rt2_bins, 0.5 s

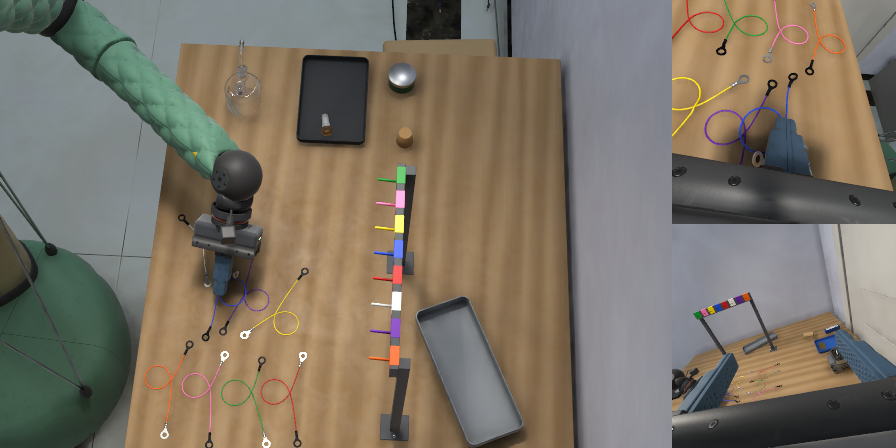R 570 -49 348, 58 81 -7, 81 -58 -11, 110. L 414 426 27, 50 -52 -70, -72 -69 0, 0. Camera 1113 251 1781, -36 21 -91, 53 85 -1

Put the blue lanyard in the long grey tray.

0 128 128 128 128 128 128 0 140 133 168 128 128 128 255
